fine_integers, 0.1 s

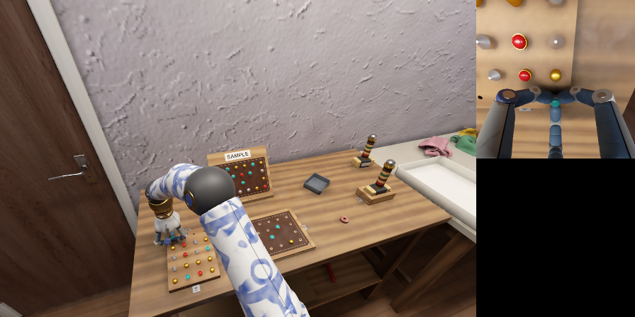R 560 206 18, -1 -1 -100, 52 86 -1, 11, tips 0 -13 132, 11 6 132, -13 7 132. Base. Camera 24 123 729, 78 -26 -57, -32 -95 0
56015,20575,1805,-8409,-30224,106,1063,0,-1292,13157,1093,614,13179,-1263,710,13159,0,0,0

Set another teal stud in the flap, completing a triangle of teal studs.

56026,20586,3276,-8408,-30225,103,0,0,-538,12630,-29,-31,12335,-137,90,12323,12,-23,4
